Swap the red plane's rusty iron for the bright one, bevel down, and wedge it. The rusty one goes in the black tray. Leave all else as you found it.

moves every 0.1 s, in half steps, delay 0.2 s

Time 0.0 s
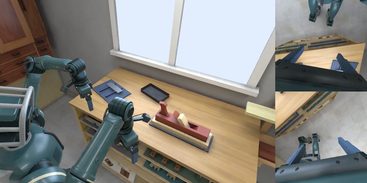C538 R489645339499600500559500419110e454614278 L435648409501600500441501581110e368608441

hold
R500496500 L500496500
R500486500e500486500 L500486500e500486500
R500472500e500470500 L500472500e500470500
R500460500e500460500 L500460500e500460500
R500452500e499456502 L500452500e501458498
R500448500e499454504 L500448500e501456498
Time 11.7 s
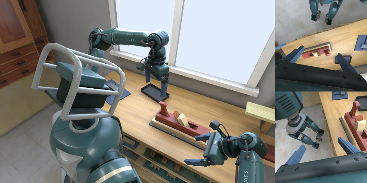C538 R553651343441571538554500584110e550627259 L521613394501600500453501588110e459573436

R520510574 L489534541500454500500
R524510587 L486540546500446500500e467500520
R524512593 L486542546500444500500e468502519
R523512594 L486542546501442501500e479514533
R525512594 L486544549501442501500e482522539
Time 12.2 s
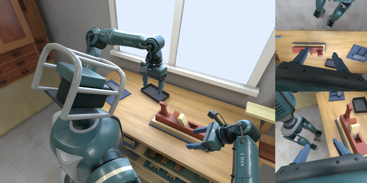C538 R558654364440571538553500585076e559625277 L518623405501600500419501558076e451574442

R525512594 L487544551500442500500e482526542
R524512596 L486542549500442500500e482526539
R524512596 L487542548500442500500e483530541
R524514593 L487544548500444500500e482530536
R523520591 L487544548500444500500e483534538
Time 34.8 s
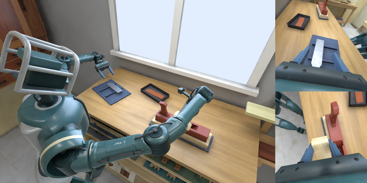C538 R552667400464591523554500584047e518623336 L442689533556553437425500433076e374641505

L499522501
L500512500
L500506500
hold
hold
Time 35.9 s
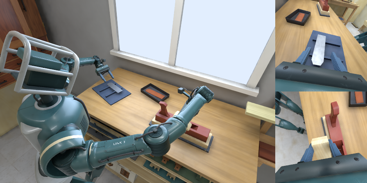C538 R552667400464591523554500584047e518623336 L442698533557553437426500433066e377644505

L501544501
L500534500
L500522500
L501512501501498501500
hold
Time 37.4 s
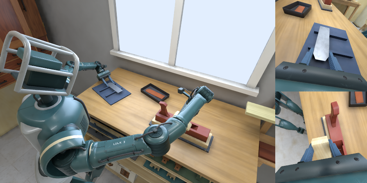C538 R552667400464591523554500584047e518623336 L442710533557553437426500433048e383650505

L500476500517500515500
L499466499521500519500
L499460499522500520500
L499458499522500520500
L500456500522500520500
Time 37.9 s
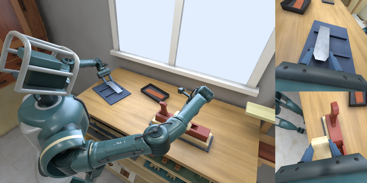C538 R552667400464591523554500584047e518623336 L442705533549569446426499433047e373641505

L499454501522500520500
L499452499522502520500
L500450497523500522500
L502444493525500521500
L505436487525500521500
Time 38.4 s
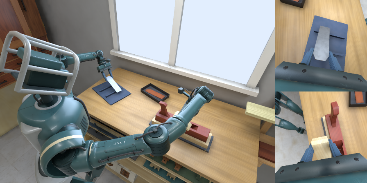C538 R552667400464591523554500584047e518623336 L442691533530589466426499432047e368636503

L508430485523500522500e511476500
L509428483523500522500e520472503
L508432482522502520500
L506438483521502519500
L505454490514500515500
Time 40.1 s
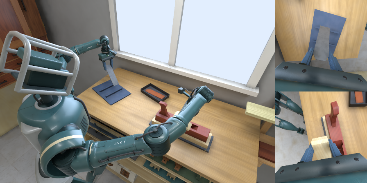C538 R554667399465591523554500584047e519623335 L446665527502600497426499432047e376627503

B514475500
B517471500
B519468500
B520466500
B520465500
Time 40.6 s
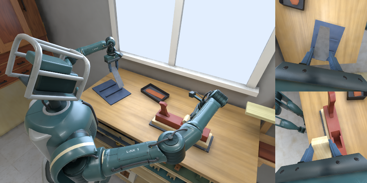C538 R568667390464591523554500584047e533623326 L460665518502600497426499433047e390627495

B520465500
B520466500
B519468500
B517471500
B514474500
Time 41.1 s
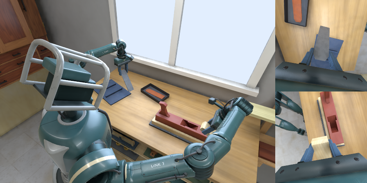C538 R586667379464591523554500584047e551623314 L478665506502600497426499433047e408627483

B512478500
B509483500
B506489500
hold
hold
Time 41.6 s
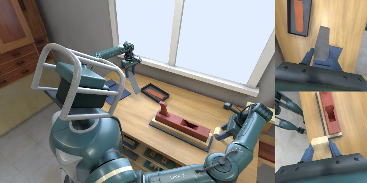C538 R597667372464591523554500584047e562623308 L489665500502600497426499433047e419627476

hold
hold
hold
hold
hold
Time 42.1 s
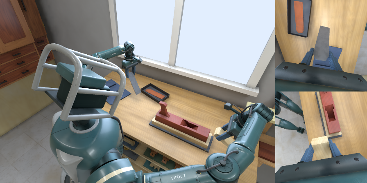C538 R596667372464591523554500584047e562623308 L489665500502600497426499433047e419627476

L513496488499498499500
L528494474499496499500
L547492456500496500500
L561490442499494499500
L571490436497492497500
L574490433499490499500
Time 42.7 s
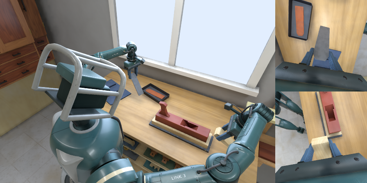C538 R596667372464591523554500584047e562623308 L496664493502600497428499430047e425625477

L574490430499490499500
L576488432499492496500e564474492
L576488432499492496500
L576488432497492497500
L576490429497492497500
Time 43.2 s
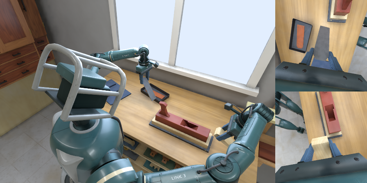C538 R597667372464591523554500584047e562623308 L517662474505600496434500425047e442620476

L577490430499490499500
L576488432499490499500
L576488432499492496500
L576490432499492496500
L571490430499492496500e568484458
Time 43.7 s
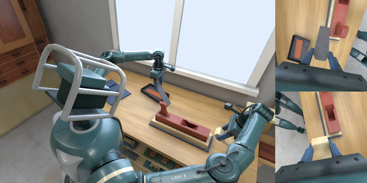C538 R597667372464591523554500584047e562623308 L540659453507600495442500419047e463616469

L551496419496492493500e545486469
L525504413492494488500
L491518421490498487500
L471530434490500487500
L473532460493500490500
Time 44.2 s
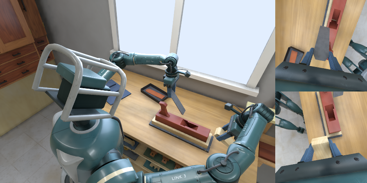C538 R597667372464591523554500584047e562623308 L552659434513599491447500415047e473615463

L488528484
L497518497499500499500
L499510499
hold
hold
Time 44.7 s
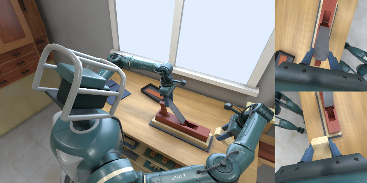C538 R597667372464591523554500584047e562623308 L548666426519597488447500415047e470618466

hold
hold
L501502501
L501506501
L501508501
L503508500
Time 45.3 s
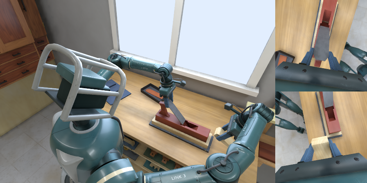C538 R597667372464591523554500584047e562623308 L548667426519597488447500415047e470618466

L503508500
L501508499
L501508499
L503506497
L503502497
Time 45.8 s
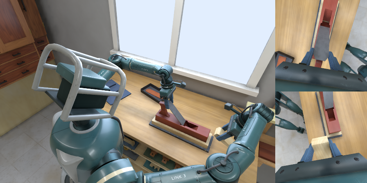C538 R597667372464591523554500584047e562623308 L548670426519597488447500415047e470619466

hold
hold
R491500514503500506500 L507506496
R481502529508500512500 L513516490
R469504549514500520500 L519528488
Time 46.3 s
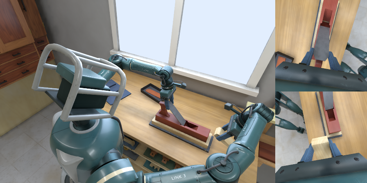C538 R595667374462589524554500584047e562624308 L550672425519597488447500415047e471620465

R460504562516500526500 L523534487
R453504572519498529500 L526536484
R451504574522498532500 L526532484
R451504574522500532500 L520526486
R452504575520500530500 L514518489
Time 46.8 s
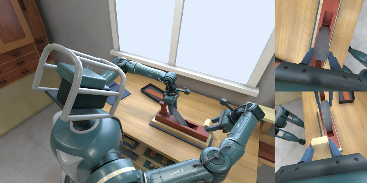C538 R585668390443574536553500585047e560631320 L555680422519598488447500415047e478624462

R451502576519500532500 L512514492
R448504576519500532500 L509510495501500501500
R440512573516500523500
R436516563511500514500 L500500500
R449514542505500509500
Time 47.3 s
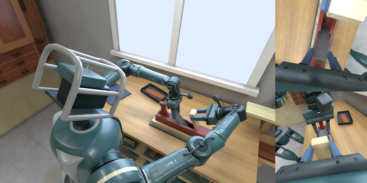C538 R570670410426548546553500585047e555641335 L558684420518598488447500415047e481625460

R468512525
R483508511
R491504505
hold
hold
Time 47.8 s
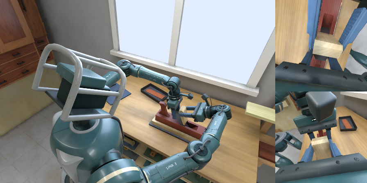C538 R562672417424544548553500585047e555644333 L558684420518598488447500415047e481625460

hold
R499502499
R499504501
R499508501
R499510501501500501500
R500510500
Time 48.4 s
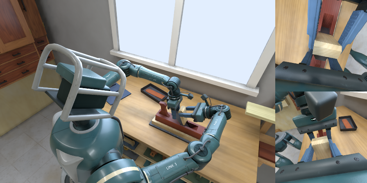C538 R561673417424544548553500585047e555645333 L558684420518598488447500415047e481625460

R500508500 L500500500
R500508500499500499500
R500508500
R500504500499502496500
R500504500
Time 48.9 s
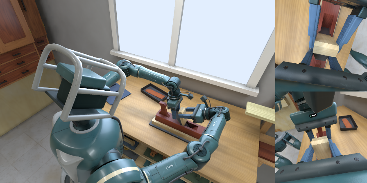C538 R561676417424544548553500585047e555646334 L559684420518598488447500415047e481625460

R500502500499500499500
hold
hold
hold
R500506500497500494500
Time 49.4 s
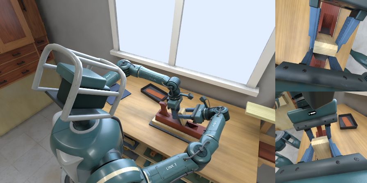C538 R561676417425546547553500585047e555646333 L559684420518598488447500415047e481626460

R500514500493500487500
R501522499489500483500
R503526500486500480500
R504530499485500478500
R506532497487500477500
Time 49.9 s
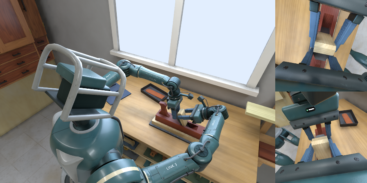C538 R561680417430556544553500585047e556644332 L559684420518598488447500415047e481626460

R507528496489500480500 L499500501500500500500
R507522496492500486500
R506516497 L500500500
R506510497497500497500 L501502499
R506508497 L504502499
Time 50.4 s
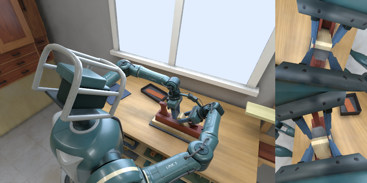C538 R563687416440571538553500585047e556642332 L558684420519597488447500415047e481626460

R506508497 L506504497501500501515
R509510495
R511512495
R514516492
R516520491
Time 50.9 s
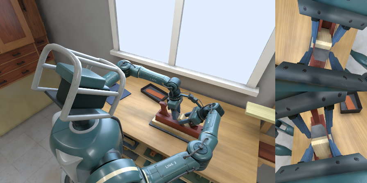C538 R563688416440571537553500585047e556643332 L559685419518598489447500415062e482626459

R516520491
R516520491497502497500
hold
hold
hold
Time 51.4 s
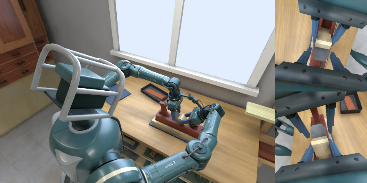C538 R564689415440570538553499585047e556643332 L559685419518598489447500415062e482626459

hold
L506504500
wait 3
R511514495
R506508497
R501502501
R497498503 L503500500
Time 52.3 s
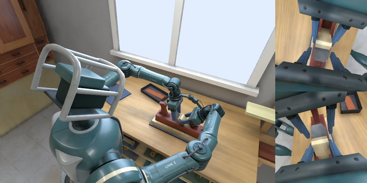C538 R564689415440570538553499585047e556643332 L559685419518598489447500415062e482626459

hold
hold
hold
R497498503499500499517 L497486503500500500527
R497496503499500499540 L493468504
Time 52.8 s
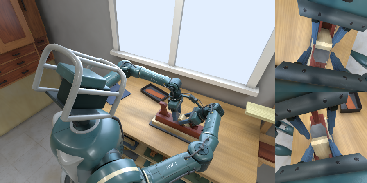C538 R564689415441571537553500585047e556643332 L560685419518598489447500415062e482626459

R504486499500500500540 L489448505e487468504
R517476489500500500534 L486432508
R532462478 L477422513
R541450467 L470418520
R544442459 L464428523
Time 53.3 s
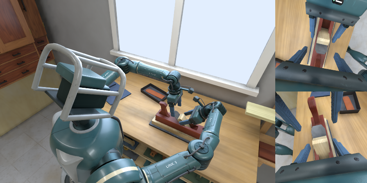C538 R567684413441572537553500585083e556640332 L556670421518598489447500415089e478618460

R544442450 L464438523
R540446446 L471456519
R534454449 L481472512
R527466461 L490486504
R516478476
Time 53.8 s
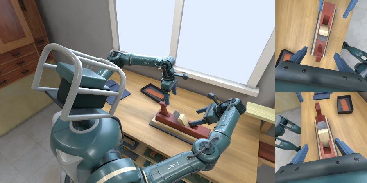C538 R578669401441572537553499585090e558632326 L548655426518598489447500415089e470613464

R506490489
hold
R500500500
R500500500
hold
